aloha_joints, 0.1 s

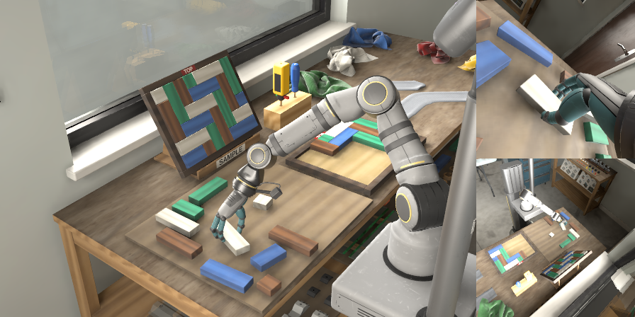R joints 36 45 56 106 -5 28 -61, 477 173 30, 1 0 -100, 32 95 0, 37, tips 13 15 104, 17 65 105, 3 65 105. Torso joints 481. Base. Camera -294 1040 959, 55 -65 -52, -78 -63 -3
[0.623, 0.781, 0.985, 1.849, -0.095, 0.482, -1.071, 0.45, 0.013, 0.015, 0.104, 0.017, 0.065, 0.105, 0.003, 0.065, 0.105, 0.481, 0.000, 0.000, 0.000]

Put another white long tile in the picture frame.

[0.630, 0.765, 0.997, 1.849, -0.087, 0.495, -1.066, 0.27, 0.014, 0.028, 0.102, 0.017, 0.057, 0.104, 0.003, 0.060, 0.104, 0.481, 0.000, 0.000, 0.000]
